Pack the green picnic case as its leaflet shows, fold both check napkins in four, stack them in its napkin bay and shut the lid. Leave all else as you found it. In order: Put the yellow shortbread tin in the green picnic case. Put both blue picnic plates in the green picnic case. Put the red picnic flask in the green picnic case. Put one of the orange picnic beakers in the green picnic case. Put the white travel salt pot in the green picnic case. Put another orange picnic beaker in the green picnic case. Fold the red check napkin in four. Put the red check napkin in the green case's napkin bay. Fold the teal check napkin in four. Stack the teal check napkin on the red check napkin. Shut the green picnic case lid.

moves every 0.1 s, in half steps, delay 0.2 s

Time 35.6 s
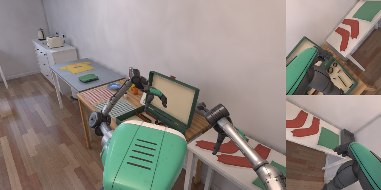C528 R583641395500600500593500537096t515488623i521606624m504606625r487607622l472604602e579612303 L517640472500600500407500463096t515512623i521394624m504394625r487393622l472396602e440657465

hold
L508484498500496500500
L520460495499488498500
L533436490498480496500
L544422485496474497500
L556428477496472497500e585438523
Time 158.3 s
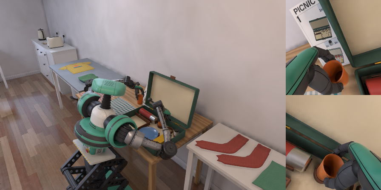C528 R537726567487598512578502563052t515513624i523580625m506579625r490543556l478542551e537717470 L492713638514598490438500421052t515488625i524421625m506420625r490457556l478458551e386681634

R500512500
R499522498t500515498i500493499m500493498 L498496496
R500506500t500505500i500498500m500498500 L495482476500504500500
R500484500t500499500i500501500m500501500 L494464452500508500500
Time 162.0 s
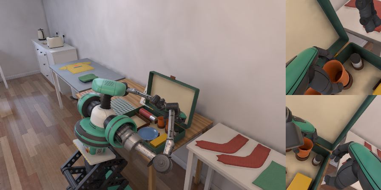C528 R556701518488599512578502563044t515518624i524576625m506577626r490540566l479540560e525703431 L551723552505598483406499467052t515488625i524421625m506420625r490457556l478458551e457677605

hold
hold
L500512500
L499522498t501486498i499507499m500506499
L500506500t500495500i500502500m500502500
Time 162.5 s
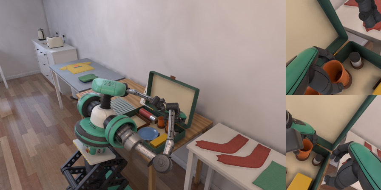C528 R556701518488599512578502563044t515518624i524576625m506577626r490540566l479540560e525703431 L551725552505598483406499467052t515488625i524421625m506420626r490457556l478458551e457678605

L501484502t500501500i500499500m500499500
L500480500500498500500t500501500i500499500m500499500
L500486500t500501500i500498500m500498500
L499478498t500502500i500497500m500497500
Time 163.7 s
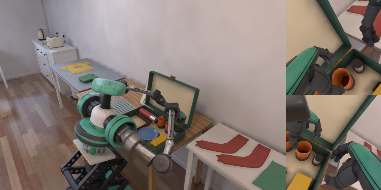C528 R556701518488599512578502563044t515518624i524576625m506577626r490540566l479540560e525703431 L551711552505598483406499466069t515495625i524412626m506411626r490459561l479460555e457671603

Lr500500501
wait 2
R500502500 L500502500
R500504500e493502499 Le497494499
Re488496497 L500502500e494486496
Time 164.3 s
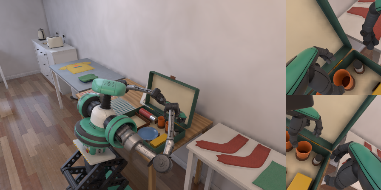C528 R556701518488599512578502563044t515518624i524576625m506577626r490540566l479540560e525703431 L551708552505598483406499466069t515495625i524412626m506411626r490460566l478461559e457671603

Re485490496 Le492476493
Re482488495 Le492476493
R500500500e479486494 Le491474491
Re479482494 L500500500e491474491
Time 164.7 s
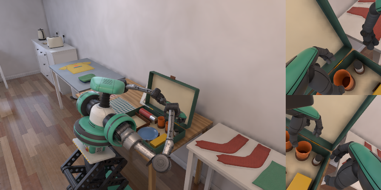C528 R556701518488599512578502563044t515518624i524576625m506577626r490540566l479540560e523702431 L551709552505598483406499466069t515495625i524412626m506411626r490460566l478461559e456668602

R500500500e481482494 Le491478491
R498500501e486486494 L500500500e495482494
R500496500e489490496 L500498500e496486495
Re495496498 Le497494499
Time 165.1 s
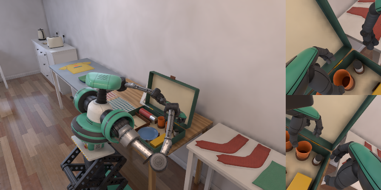C528 R556701518487599512578502563044t515518624i524576625m506577626r490540566l479540560e519699430 L551708552505598483406499466069t515495625i524412626m506411626r490460566l478461559e455663600

hold
hold
R500498500
hold
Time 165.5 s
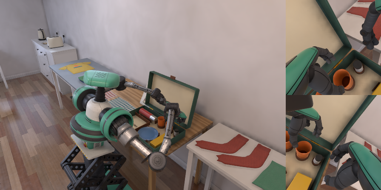C528 R556701518487599512578503563044t515518624i524576625m506577626r490540566l479540560e518697429 L551709552505598483406499466069t515495625i524412626m506411626r490460566l478461559e454661599

L498496501i499501500m500502500
L484500517t500494500i499507500m500507500
L465502537t500489500i500512500m500512500
L444506558t500489500i500510500m500507500
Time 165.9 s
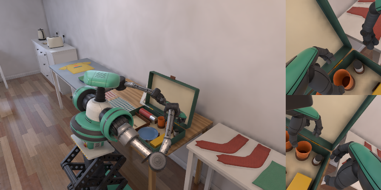C528 R556701518488599512578502563044t515518624i524576625m506577626r490540566l479540560e518697429 L551709552505598483406499466068t515495625i524412626m506412626r490460566l478461559e454661599

L432506571t500497500i500505500m500506500e434498570
R498498501 L426508576t500497500e423498571
L424506577t500500499i500502500m500502499e420500564
L424506577t500493499i500504499m500504498r500500499l501500499e412508561
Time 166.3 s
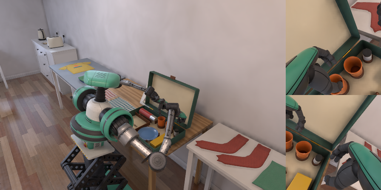C528 R556701518487599512578502563044t515518624i524576625m506577626r490540566l479540560e518697429 L539710564506598483406500466048t515485625i524423626m506422626r490460566l478461559e444661611

L424506577t500498500i500500499m500500499r500500501l501500500e408510554
L424508577i500499500m500499500e407508546
L426508576m500498501r500500501l500500501e405506538
L433508568t500501500e413506527
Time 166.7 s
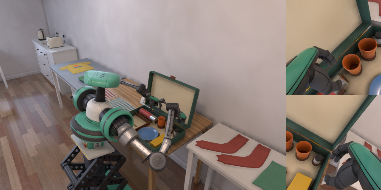C528 R556701518487599512578503563044t515518624i524576625m506577626r490540566l479540560e518698429 L525711578506598483406500466041t515481624i524426625m506425624r490460565l479461559e426663624

L446506558
L467502534
L486502513
hold
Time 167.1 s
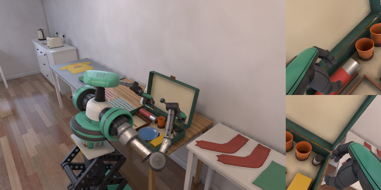C528 R556701518488599512578502563044t515518624i524576625m506577626r490540566l479540560e518697429 L511713593506598483406500466044t515483624i524424625m506423625r490460566l479461560e408664630

hold
hold
B500502500
B499506500
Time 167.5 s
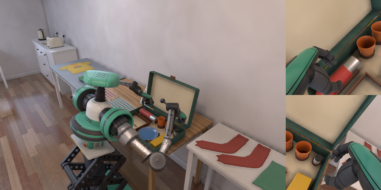C528 R556701518488599512578502563044t515518624i524576625m506577626r490540566l479540560e518697429 L509713594505598483406499466044t515483624i524424625m506423625r490460566l479461560e405664630

B498511500
B498517500
B497522500
B496527500
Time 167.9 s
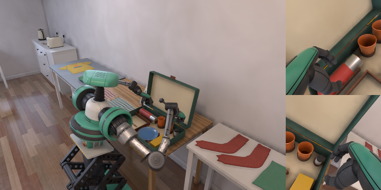C528 R554701520487599512578502563044t515518624i524576625m506577626r490540566l479540560e516697431 L507713596505598483406499466044t515483624i524424625m506423625r490460566l479461560e404664632

B495532500
B495537499
B494542499
L498500501 B494546499
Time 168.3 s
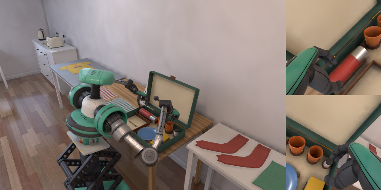C528 R545701528487599512578502563044t515518624i524576625m506577626r490540566l479540560e508697438 L498713604505598483406499466044t515483624i524424625m506423625r490460566l479461560e396664639

B493550500
B493553500
B492557500
B492559499
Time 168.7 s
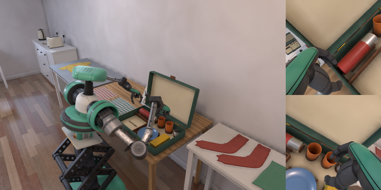C528 R530701542487599512578503563044t515518624i524576625m506577626r490540566l479540560e494697451 L483713618505598483406499466044t515483624i524424625m506423625r490460566l479461560e382664652

B491562499
B491564499
B491566500
B491567500
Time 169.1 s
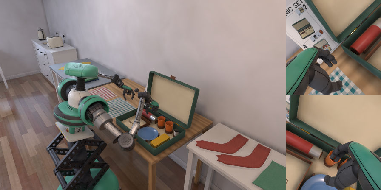C528 R511701559488599512578502563044t515518624i524576625m506577626r490540566l479540560e475697467 L465713635505598483406499466044t515483624i524424625m506423625r490460566l479461560e364664669

B491568499
B491569499
B490569499
B490568499
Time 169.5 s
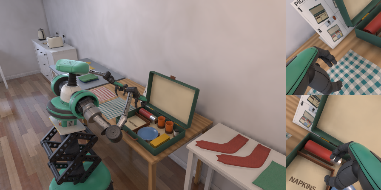C528 R493701575488599512578502562044t515518624i524576625m506577626r490540566l479540560e454697486 L447713652505598483406499466044t515483624i524424625m506423625r490460566l479461560e343664688

B491567500
B491566500
B491565499
B491562499
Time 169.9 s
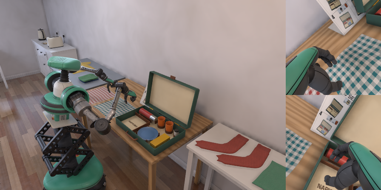C528 R469701597488599512578502562044t515518624i524576625m506577626r490540566l479540560e433697506 L423713673505598483406499466044t515483624i524424625m506423625r490460566l479461560e322664707

B492560500
B492557500
B493554499
B493550499
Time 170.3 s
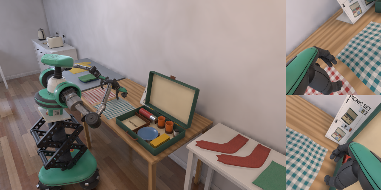C528 R450701615488599512578502562044t515518624i524576625m506577626r490540566l479540560e413697524 L404713691505598483406499467044t515483624i524424625m506423625r490460566l479461560e303664726

B494546500
B494542500
B495538500
B495533499
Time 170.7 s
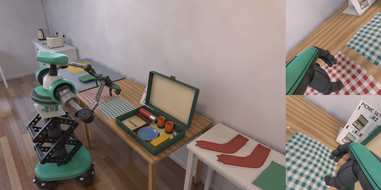C528 R434701629488599512578502562044t515518624i524576625m506577626r490540566l479540560e397697538 L389713705505598483406499467044t515483624i524424625m506423625r490460566l479461560e287664740

B496528500
B497523500
B498517500
B498512499
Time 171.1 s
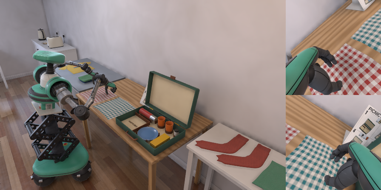C528 R424701638488599512578502562044t515518624i524576625m506577626r490540566l479540560e387697548 L379713714505598483406499467044t515483624i524424625m506423625r490460566l479461560e277664750

B499507500
hold
hold
hold
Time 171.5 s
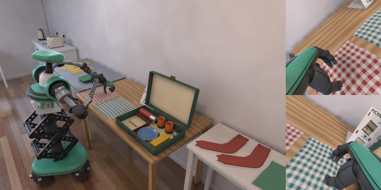C528 R421701641488599512578502562044t515518624i524576625m506577626r490540566l479540560e382697552 L376713717505598483406499467044t515483624i524424625m506423625r490460566l479461560e273664754

hold
hold
R486482527496500497500 L492478511504492503500
R477472553495500494500e541460529 L485460520508484503500
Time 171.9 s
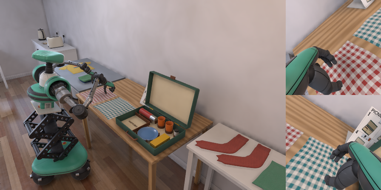C528 R422701641488599512578502562044t515518624i524576625m506577626r490540566l479540560e382697552 L376713717505598483406499467044t515483624i524424625m506423625r490460566l479461560e273664754

R470486570495500494500e545486556 L480468532508482503500
R464514582496500495500 L477494536508484503500
R462532587496498495500 L477512536506486504500
R463540585497498495500 L477522536506486504500
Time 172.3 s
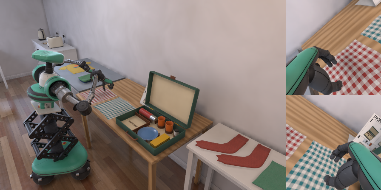C528 R417699652491599508578502562044t515518624i524576625m506577626r490540566l479540560e389693558 L373708722505599488410499457044t515483624i524424625m506423625r490460566l479461560e271662754

R466546581497500495500 L479530535506488504500
R467550578497500495500 L478532533506488504500
R466554577497498495500 L479536530506488504500
R467556574 L479540530505488502500
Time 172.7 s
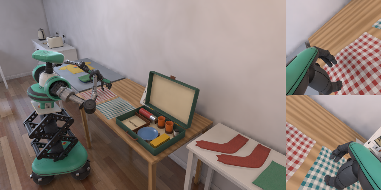C528 R409707669495600505578501562044t515518624i524576625m506577626r490540566l479540560e394700575 L368713729503600493414499449044t515483624i524424625m506423625r490460566l479461560e267663755

R469558573498500496500 L481542529505488502500e487510502
R470560570496500495500 L481544529506488504500e487508502
R474554561496500495500 L484540526506490504500e494510501
R479544548497500495500 L487534520505490502500e496508500
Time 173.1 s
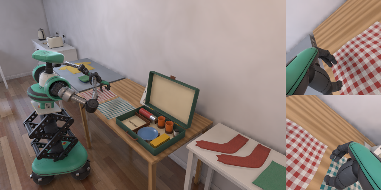C528 R403720685497600502578501563044t515518624i524576625m506577626r490540566l479540560e394707589 L364722736502600497419499442044t515483624i524424625m506423625r490460566l479461560e263666755

R486530527 L492522511503492501500
hold
L499500498
hold
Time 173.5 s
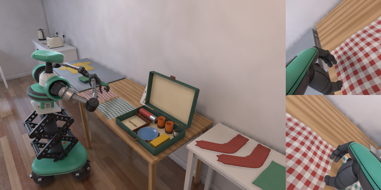C528 R399727693500600500578500563044t515518624i524576625m506577626r490540566l479540560e392710598 L361728740500600500423500437044t515483624i524424625m506423625r490460566l479461560e262667755

R499502498 L500502500
R492522493 L499522498500502500500
R486544489500502500500 L498544496
R484550490 L498548496500502500500
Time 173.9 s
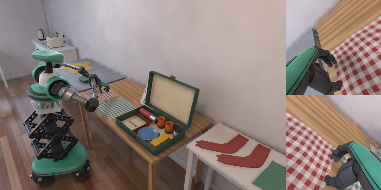C528 R399728693500600500578500563044t515518624i524576625m506577626r490540566l479540560e392710598 L361728740500600500423500437044t515483624i524424625m506423625r490460566l479461560e262667755

R488542493500502500500 L498542496500502500500
R493536495 L499534498
R496532497 L500530500
R499530498 L500528500
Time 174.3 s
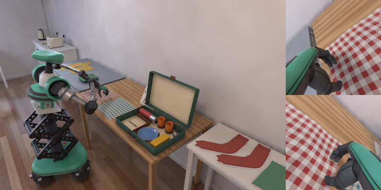C528 R396738691500600500578500562044t515518624i524576625m506577626r490540566l479540560e389714595 L361738739500600500422500438044t515483624i524424625m506423625r490460566l479461560e263671755

R500526500 L499524498
R500516500 L499516498
hold
hold
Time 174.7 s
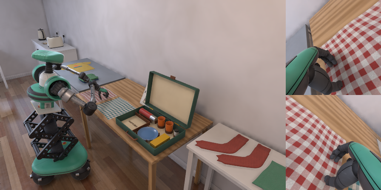C528 R396743691500600500578500562044t515517624i524576625m506576625r490540566l479540560e388715593 L361743739500600500422500438044t515483624i524424625m506423625r490460566l479461560e264674755

hold
R500506500t500505500i500495500m500495500 L500506500t500495500i500505500m500505500
hold
Ri500495500m500495500 Li500505500
Rt500505500i500495500m500495500 Lt501495500i500505500m500504500
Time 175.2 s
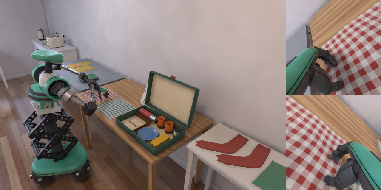C528 R396743691500600500578500562041t515519624i524574625m506574625r490540566l479540560e388715593 L361743739500600500422500438041t515482624i524427625m506426625r490460566l479461560e264674755

R501506502i500495500m500495500 Li500505500m500504500
Ri500495500m500495500 Lt500495500i500505500m500504500
Rt501505500i500495500m500495500 L500508500t500495500i500505500m500504500
Rt501505500i500495500m500495500 Lt500495500i500505500m500504500
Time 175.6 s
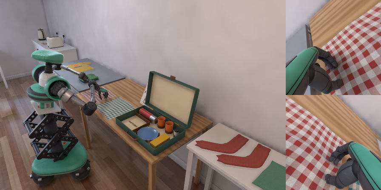C528 R395743691500600500578500562031t514521624i524568625m506568625r490540566l479540560e388716593 L361743739500600500421500438032t515479624i524432625m506431625r490460566l479461560e264674755

Rt501506500i500495500m500495500 Lt501494500i500505500m500504500
R501508502t501506500i500495500m500495500 L501508502t501494500i500505500m500504500
Rt501506500i500495500m500495500 Lt501493500i500505500m500504500
Rt501506500i500495500m500495500 L501508502t501493500i500506500m500504501
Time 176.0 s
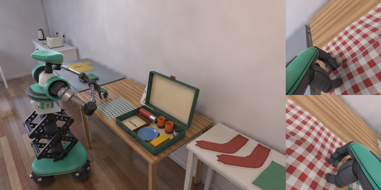C528 R395743691500600500578500562022t514525625i524562626m506562625r490540566l479540560e388716593 L361743738500600500421500438024t514476625i524438626m506436625r490460566l479461560e264674755

Rt501507500i500494500m500495500 Lt501493500i500506500m500504501
R504508503t501507500i500494500m500495500 Lt501492499i500506500m500505500
Rt501508500i500494500m500494500 Lt501492499i500506499m500506499
R503508501t501508499i500494499m500494499 Lt501492499i500506499m500506499
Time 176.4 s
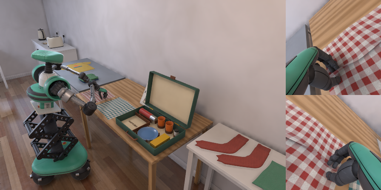C528 R395743691500600500578500562012t514529625i524555626m506556626r490540566l479540560e388716593 L361743738500600500421500438013t514470625i524445626m506441626r490460566l479461560e264674755

Rt501509499i500494498m500494499 Li500506499m500505500
Rm500495500 Lt500494499m500504500
Rt501514496i498494498m500495497r500500499l500500499 Lt500498500m500505500
Rt503526491i496489496m499490494r500500497l500500497 Lm500505500
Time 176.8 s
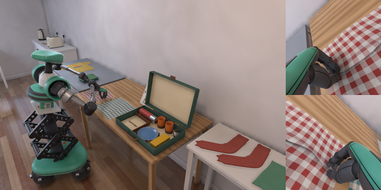C528 R395743691500600500578500562002t515533626i525549625m506551626r490540566l479540560e388716593 L361743738500600500421500438003t515466625i525450626m506447625r490460566l479461560e264674755

Rt504534485i494485493m498486491l501500497 Lt500495499i499503499m500501499
Rr500500497 Lt501483495i497507497m499505497r500500498l500500498
Rr500500497l501501498 Lt503472490i495512495m499510494r500500497
Rl500500498 Lt504467486i494514493m499514492l501500497
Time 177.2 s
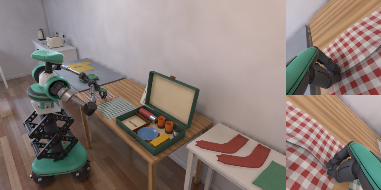C528 R396743691500600500578500562000t514536625i525547625m507550625r490540563l479540557e388716593 L361743739500600500421500438001t515467625i524452625m506450626r490460566l479461560e265674755

Rr500500497l500500498 Lr500500497l501499497
Rt504532486r500500497l500500498 Li496515493r500500497
Rl500501498 Li493513494r500500497l500500498
Rr500501497l500501498 Li493513494m500509494r500500497l500500498
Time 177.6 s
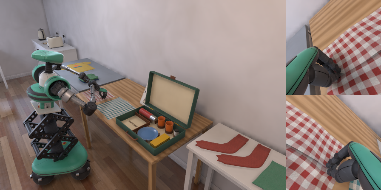C528 R396743691500600500578500562000t515536625i525547625m508550625r490540560l479540554e388716593 L361743739500600500421500438000t516462624i526453625m505453624r490460563l479461556e265674755

R506490504l500501498 L504490505l500500498e503488501
R513460509e517484516 L512460512r500500497l500499498e504476503
R523428515r499501499l500501499 L521428521m498511494l500499498e504468500
R528408520 L524408522i495514493r500499498e506466499
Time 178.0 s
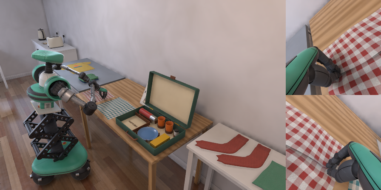C528 R396742692500600500579500562000t515536625i525547625m508550626r490541557l478541552e388715594 L362742739500600500422500438000t516461624i524452625m507453624r491460559l479460554e265673755

R528402522r500502499 L527402523l500499499e510464497
R528404520 L527404523l500499499e510464497
R530400521 L529402524r499499499
R530404521 L529406524i494513494
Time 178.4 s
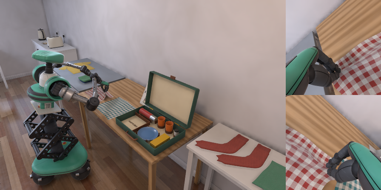C528 R402723696500600500578500562000t515536625i525547625m508550626r490542556l478542551e393709601 L367723744500600500422500438000t516461624i525453625m506453624r491459557l478459552e266667755

R536408525r499500500 L534410528r499499499
R542418531 L541418533r500498499
R550434538 L548434539e543474488
R556452542 L554452543e547478486
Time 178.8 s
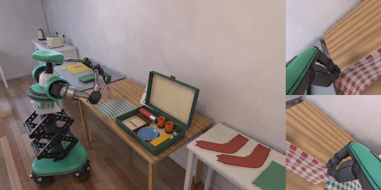C528 R409703701500600500578500562000t515536625i525547625m508550626r490543556l478542551e396700611 L374703749500600499422500438000t516460624i524453625m506453624r490458556l478458551e270660754

R552482539 L551482540e543492488
R542520531 L541520533e534508492
R522550514 L520550517
R495562494 L494562496502500499500
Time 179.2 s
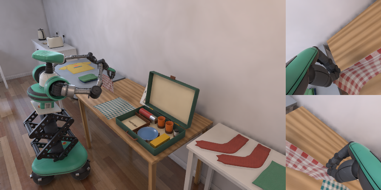C528 R419696710499600499578501562000t515536625i525547625m508550626r490543556l478542551e396691621 L384696757500600499422499438000t516460624i524453625m506453624r490457556l478458551e279656751

R473566477 L470566479
R460564468 L458564469
R456560464 L452562466
R452558461e495536449 L449558465
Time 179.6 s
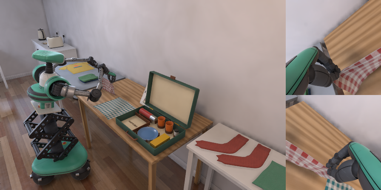C528 R417708708500600500578500562000t515536625i525547625m508550626r490543556l478542551e395697617 L382708756500600500422500438000t516460624i524453625m506453624r490457556l478458551e279660752

R451558459 L448556463e460514509
R449556460 L448556461e463512507
R449554460 L448554461
R449550460 L448550461
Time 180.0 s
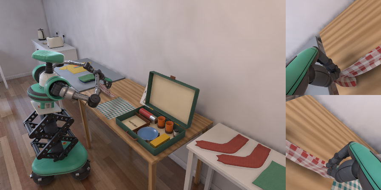C528 R407720700500600500578500562000t515536625i525547625m508550626r490543556l478542551e394705607 L372720748500600500422500438000t516460624i524453624m506452624r490457556l478458551e271665754

R452544461 L450544462
R453538463 L451538464
R454534465 L452534466
R456532464 L452532466
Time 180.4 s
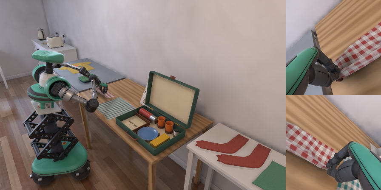C528 R397730692500600500578500562000t515536625i525547625m508550626r490543556l478542551e392711598 L362730740500600500422500438000t516460624i524453624m506453624r490457556l478458551e264668755

R456532464 L454532465e478508500
R456532464 L455532466e479506499
R466524472 L465524475
R484512486
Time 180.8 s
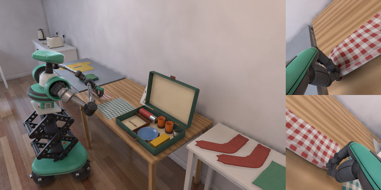C528 R388737685500600500579500562000t515536625i525547625m508550626r490543556l478542551e389715591 L353737732500600500422500438000t516460624i524453624m506453624r490457556l478458551e258671755

hold
L501500502
hold
R500498500
